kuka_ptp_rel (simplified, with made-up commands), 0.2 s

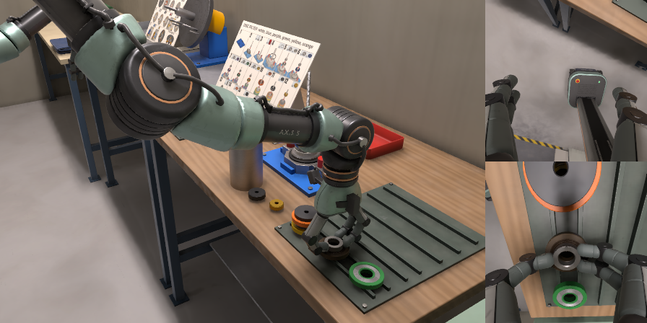R joints 10 38 56 40 -73 -2, 409 -564 23, 0 0 -100, 94 -34 0, 26, tips 0 -23 129, 12 21 129, -12 20 130. L joints 10 5 105 5 -115 91, 458 259 180, 0 0 -100, 0 -100 0, 126, tips 0 75 145, 12 -74 147, -12 -74 147. Torso joints 927. Base. Camera -168 -852 550, 66 58 -48, 64 -76 -3

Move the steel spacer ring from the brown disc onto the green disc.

R: PTP_REL {A1 -0.31, A2 0.13, A3 0.53, A4 0.13, A5 -0.15, A6 0.26}
R: GRIP(10.7)
R: SET_thumb({thumb_x 0.0, thumb_y 2.8, thumb_z -0.8})
R: SET_index({index_x 0.0, index_y -2.4, index_z 0.3})
R: SET_middle({middle_x 0.0, middle_y -1.5, middle_z -0.6})
L: PTP_REL {A1 -0.03, A2 0.05, A3 0.04, A4 0.07, A5 0.00, A6 0.02}
